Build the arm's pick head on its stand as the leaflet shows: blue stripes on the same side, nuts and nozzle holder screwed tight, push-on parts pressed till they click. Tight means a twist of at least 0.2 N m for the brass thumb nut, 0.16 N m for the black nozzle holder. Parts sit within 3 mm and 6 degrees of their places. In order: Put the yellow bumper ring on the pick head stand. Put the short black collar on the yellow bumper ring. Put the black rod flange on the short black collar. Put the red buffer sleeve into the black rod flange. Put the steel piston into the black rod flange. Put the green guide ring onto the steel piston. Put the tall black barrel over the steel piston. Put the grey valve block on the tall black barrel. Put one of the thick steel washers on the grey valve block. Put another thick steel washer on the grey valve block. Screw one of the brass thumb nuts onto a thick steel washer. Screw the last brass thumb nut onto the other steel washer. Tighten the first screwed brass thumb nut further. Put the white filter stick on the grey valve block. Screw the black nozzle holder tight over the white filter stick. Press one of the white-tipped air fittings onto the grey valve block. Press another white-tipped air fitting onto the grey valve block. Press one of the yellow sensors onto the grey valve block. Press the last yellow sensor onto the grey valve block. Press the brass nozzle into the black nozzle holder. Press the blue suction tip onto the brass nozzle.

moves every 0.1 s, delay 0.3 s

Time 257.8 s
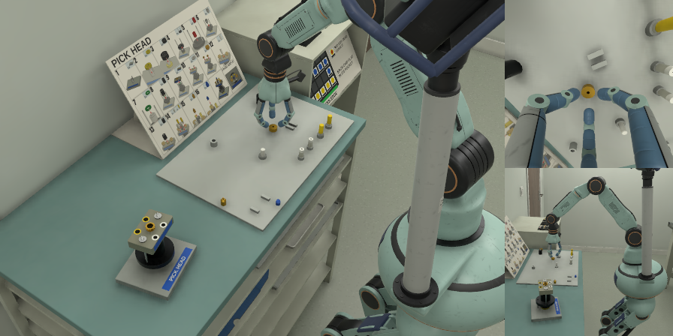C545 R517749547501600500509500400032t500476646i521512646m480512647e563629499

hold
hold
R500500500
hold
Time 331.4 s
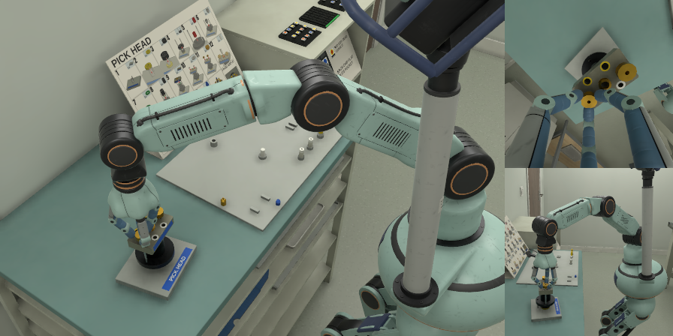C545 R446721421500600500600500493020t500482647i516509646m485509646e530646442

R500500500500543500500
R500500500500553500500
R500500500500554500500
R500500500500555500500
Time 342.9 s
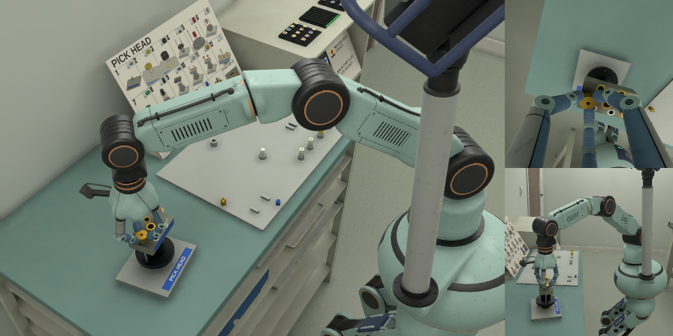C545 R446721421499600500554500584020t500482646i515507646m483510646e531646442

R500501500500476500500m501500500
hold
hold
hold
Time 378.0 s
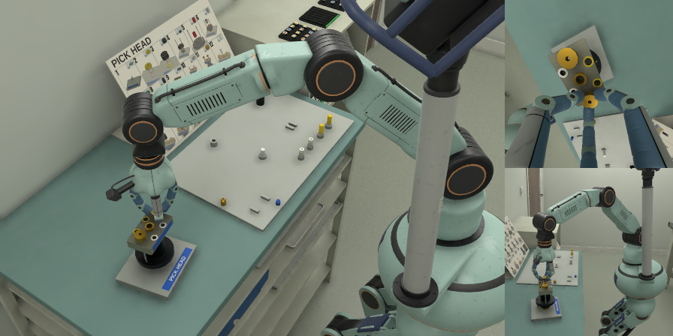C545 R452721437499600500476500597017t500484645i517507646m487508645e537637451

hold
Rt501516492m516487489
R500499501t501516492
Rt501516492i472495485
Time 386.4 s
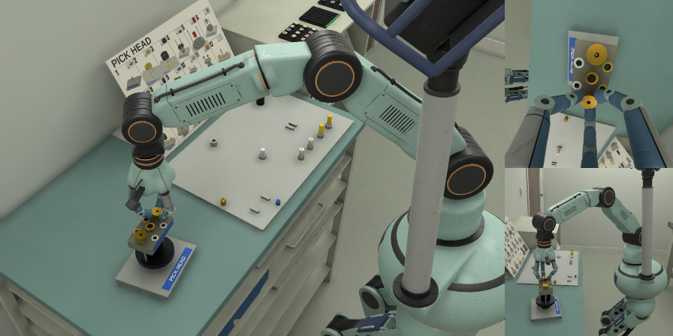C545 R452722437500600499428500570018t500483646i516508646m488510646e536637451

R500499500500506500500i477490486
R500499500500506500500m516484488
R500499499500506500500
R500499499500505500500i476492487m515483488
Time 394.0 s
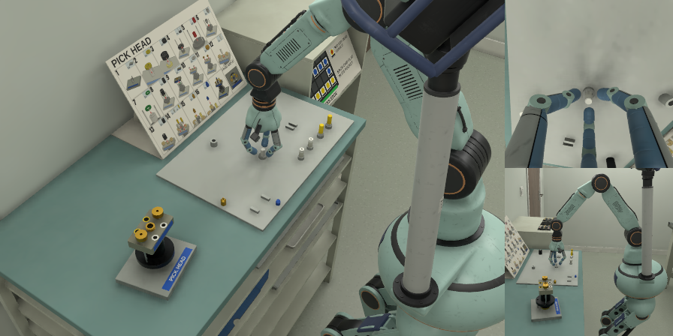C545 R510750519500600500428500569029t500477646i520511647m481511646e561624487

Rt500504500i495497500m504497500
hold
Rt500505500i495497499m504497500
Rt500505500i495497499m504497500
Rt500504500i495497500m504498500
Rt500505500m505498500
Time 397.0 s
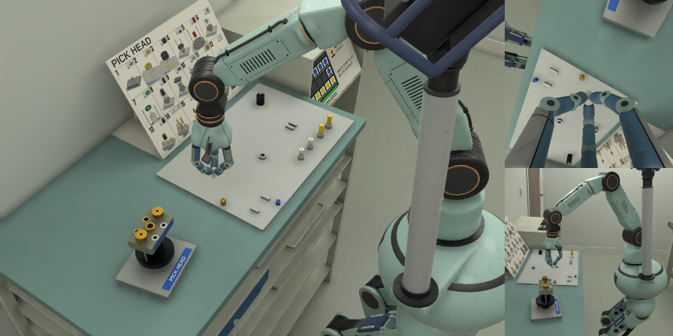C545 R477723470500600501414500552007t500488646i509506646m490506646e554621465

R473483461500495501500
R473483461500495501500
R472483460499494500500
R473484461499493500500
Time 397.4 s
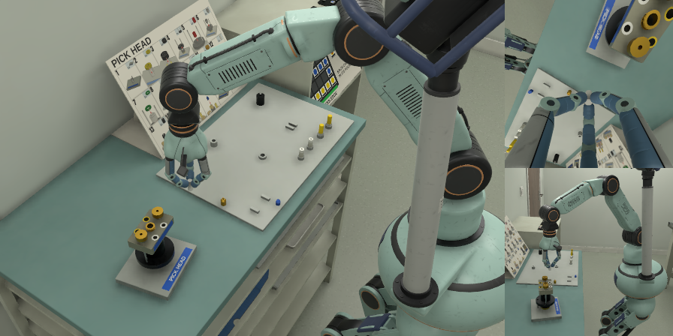C545 R465716453500600500410500545007t500488646i509506646m490506646e547626457

R476492465500494500500
R481506473
R488514483499499501500
R495515493
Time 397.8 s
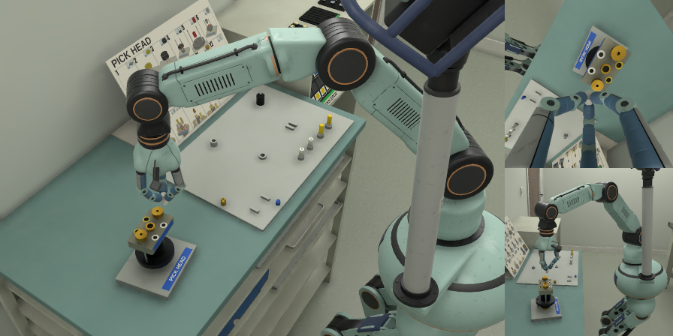C545 R454709435500600500407500536007t500488646i509506646m490506646e538635449

R499511499
R500507500500500500500
R500504500
hold
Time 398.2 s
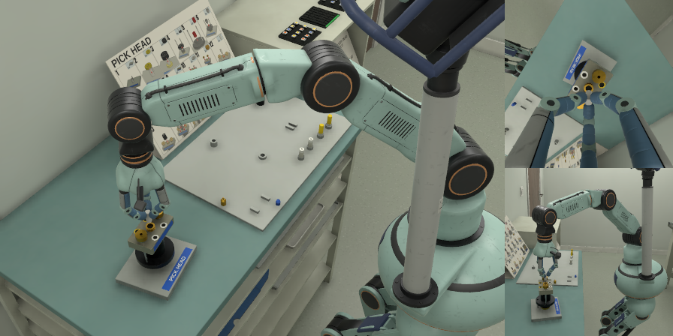C545 R449714429500600500406500534007t500488646i509506646m490506646e535640446

hold
hold
hold
hold
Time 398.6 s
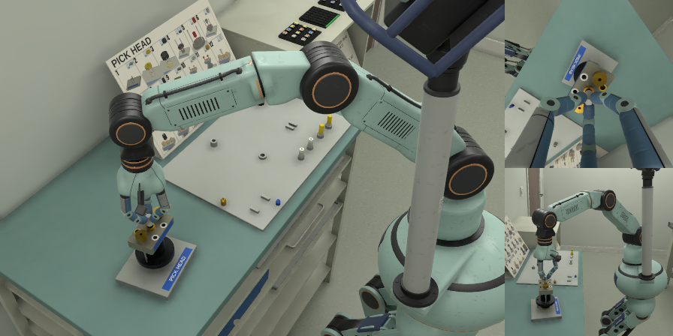C545 R449715429500600500406500534007t500488646i509506646m490506646e534640446

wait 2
R500502500500503499500
R499503499501506499500
R499503499501504499500t500508496i491493495
R500504500
R500506500
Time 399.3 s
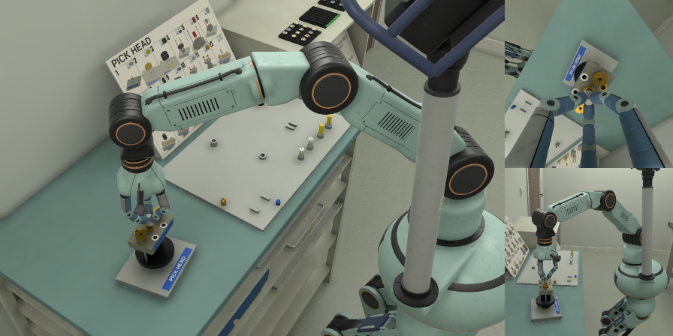C545 R449716429501600500408501538007t500488646i509506646m490506646e534641446

R500508500
R500508500
R500507500
R500504500
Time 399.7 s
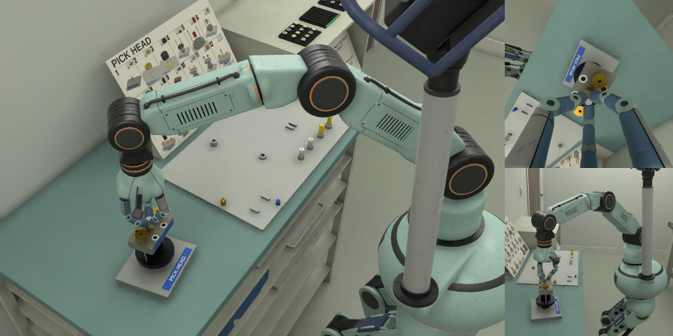C545 R449718429501600501408501539007t500488646i510505646m490506646e533642446

R500503500
hold
hold
hold
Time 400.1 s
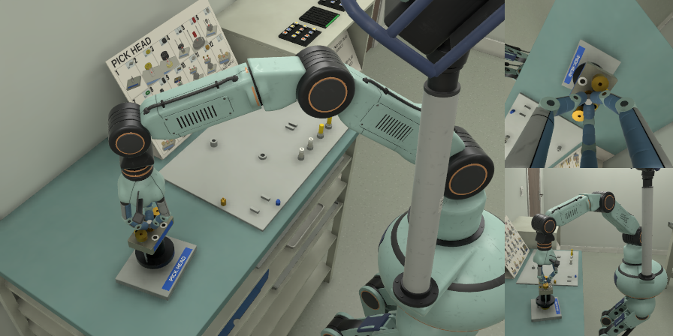C545 R449720429501600501408501539007t500488646i510505646m490506646e533642446

Rt500504498i495497497m505497497
Rt500499500i499500500m501500500
Rt500498500i502501500m498501500
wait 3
R500498500
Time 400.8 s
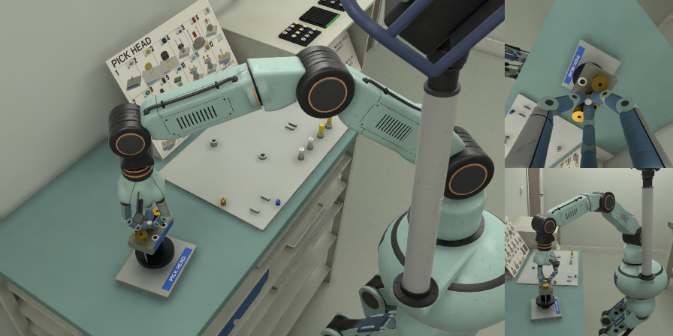C545 R449721429501600501408501539011t500486646i511506647m488507646e533642446

R500494500
R500492500
R500494500
R500497500
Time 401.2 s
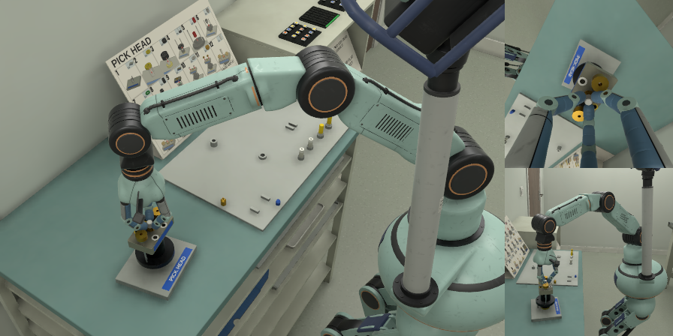C545 R449720429501600501408501539012t500486646i512506647m488507646e533642446

R500499500
hold
hold
hold
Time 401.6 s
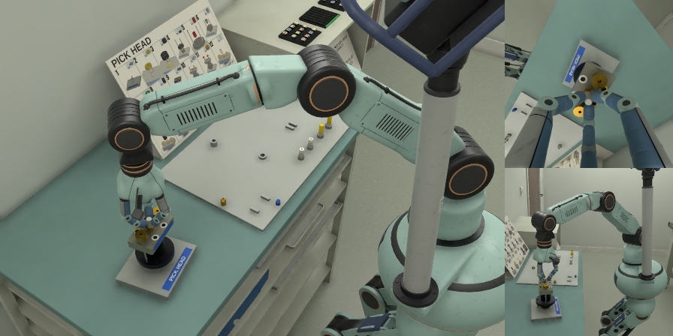C545 R449718429501600501408501539012t500486646i512506647m488507646e533641446

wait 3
R500504500
R500507500
R500507500
R500505500
hold
hold
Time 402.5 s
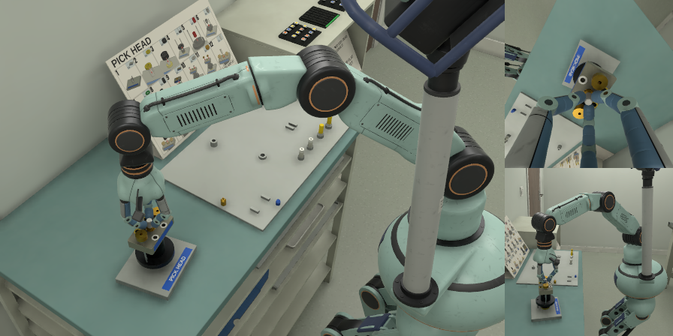C545 R449719429501600501408501539012t500486646i512506647m488507646e533642446

hold
Rt500497500i502501500m498501500
hold
Rt500499500
hold
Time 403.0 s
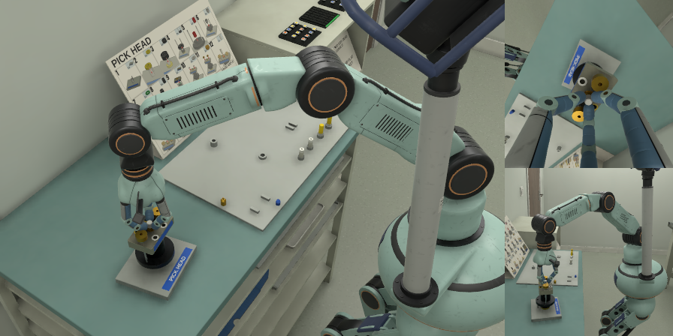C545 R449721429501600501408501539012t500486646i512506646m488507646e533642446

R500498500
R500495500i502501500
R500493500
R500493500t500499500
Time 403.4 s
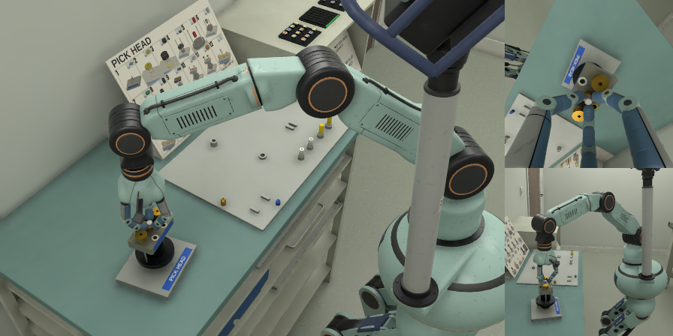C545 R449720429501600501408501539015t500484646i513507646m486508646e533642446

R500495500i501501500m499501500
R500496500
hold
hold
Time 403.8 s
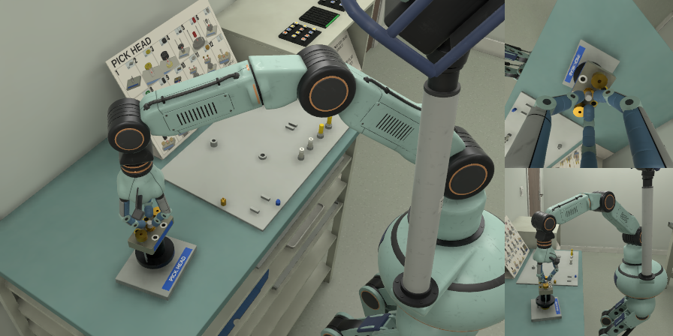C545 R449718429501600501408501539017t500484646i515508646m486508646e533642446

hold
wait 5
R500493500t500492500i506504500m494503500
R501486502
R506488513500496500500
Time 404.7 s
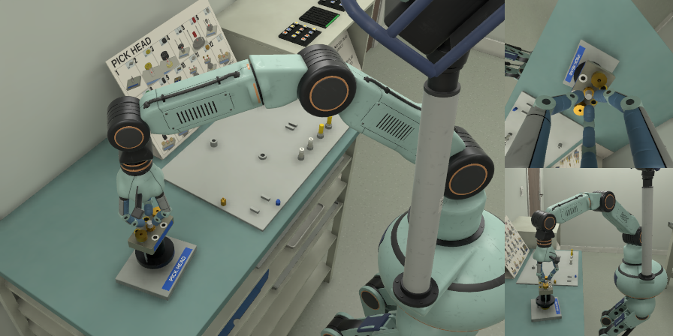C545 R449717429501600501408501539018t500483646i515509646m485509646e533641446

R511496526500491500500
R515502539500487500500
R519506546500485500500
R520508548500484500500
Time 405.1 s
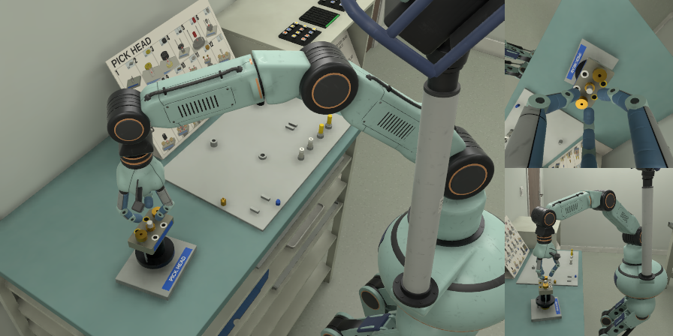C545 R451713433501600501406501535032t500476646i521512646m480512646e536637449

R520509549500483500500
R519509548500484499500
R519509548500484499500
R520509548500484500500
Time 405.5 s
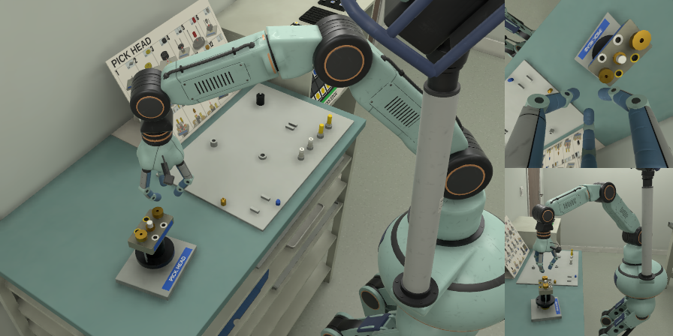C545 R458716453501600500401501513033t500475646i521512646m479512646e543630459

R520508549501484500500
R520508548501484500500
R519509547500484500500
R519509547500484499500
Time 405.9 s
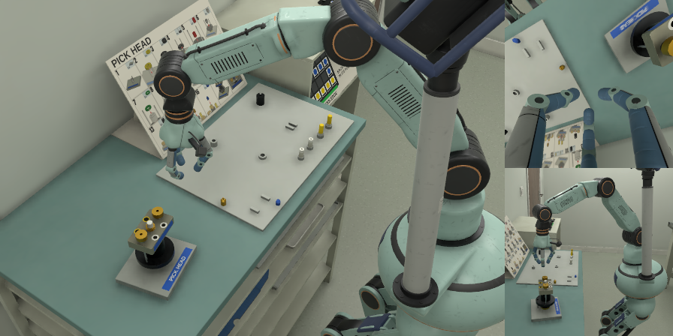C545 R467720474501600500401501488033t500475646i521512646m479512646e549626468

R519509548501484499500
R520509548501484500500
R520508548500484500500
R520509549500483500500
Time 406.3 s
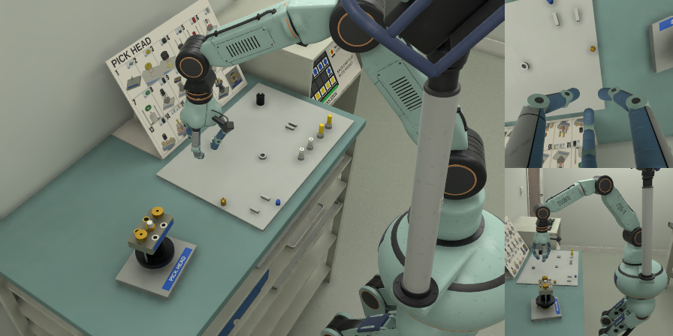C545 R475724495501600500407501464033t500475646i521512646m479512646e552625476

R519509548501483500500
R519509549501484500500
R519509548500484500500
R519509548500484500500
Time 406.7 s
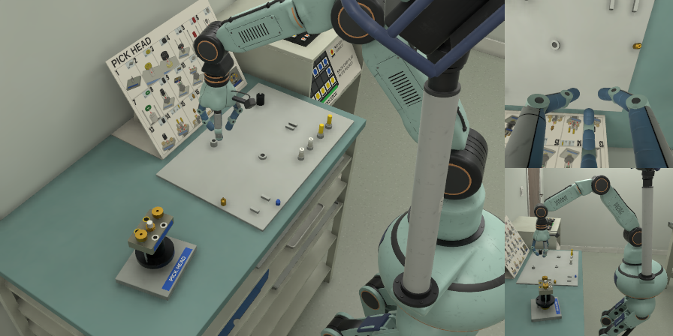C545 R484728517501600500418501442033t500475646i521512646m479512646e555627484

R519509548501484500500
R519509548501484500500
R520509549501483500500
R520509549501483500500
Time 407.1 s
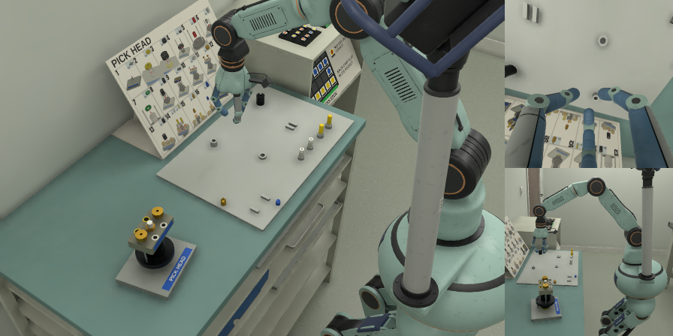C545 R491731535501600500432500426033t500475646i521512646m479512646e556630491

R519508548500484500500
R519508548500484500500
R518509545501485500500
R515510536501488500500
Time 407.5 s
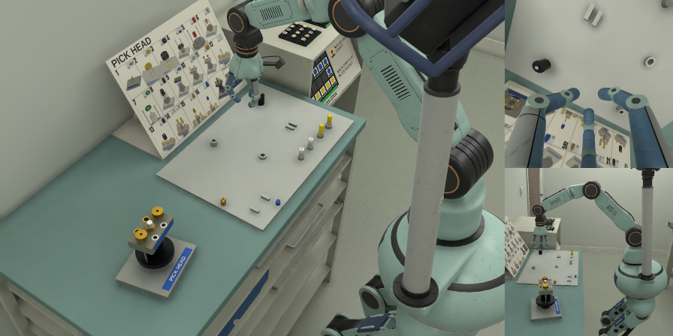C545 R501735559501600500456500410033t500475646i521512646m479512646e557638505

R510510524501491500500
R505511514501495500500
R502512506
R501509502
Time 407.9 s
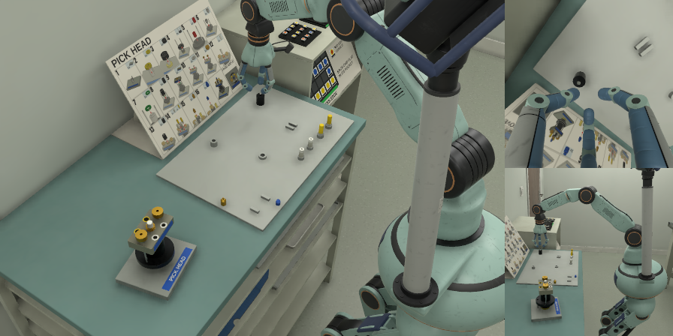C545 R508740577501600500474500403033t500475646i521512646m479512646e558646514

R500506500
R500502500
hold
hold
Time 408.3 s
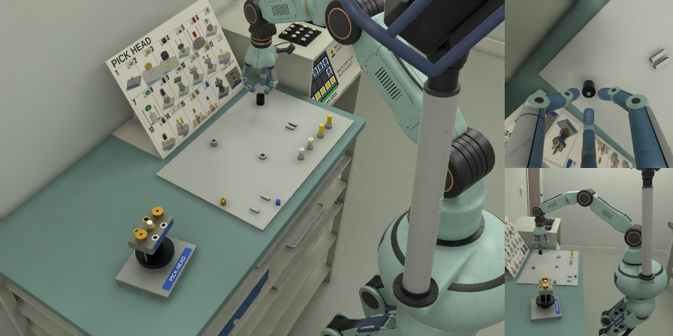C545 R509744579501600500477501403033t500475646i521512646m479512646e558649515

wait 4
R500501500500498500500
R500501500500495500500
R500502500500492500500
R500503500500490500500
